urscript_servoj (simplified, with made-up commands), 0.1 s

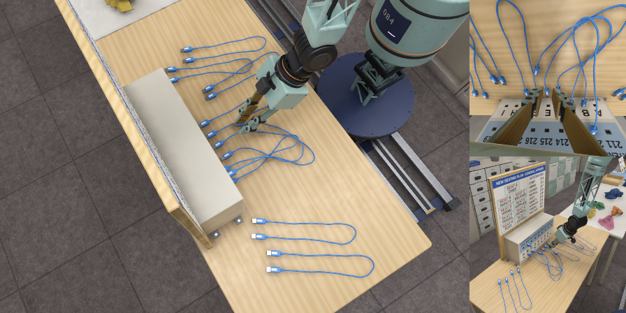R joints -11 44 129 28 -24 -5, 776 75 104, 50 -10 -86, 22 98 1, 26. Torso joints 194. Camera 1017 463 1093, -15 -30 -94, -86 51 -2
servoj([-0.1853, 0.7709, 2.2453, 0.4855, -0.4173, -0.0886])
rq_move(218)
set_torso([0.194])

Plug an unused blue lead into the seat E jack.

servoj([-0.1674, 0.8049, 2.2786, 0.5058, -0.4707, -0.0647])
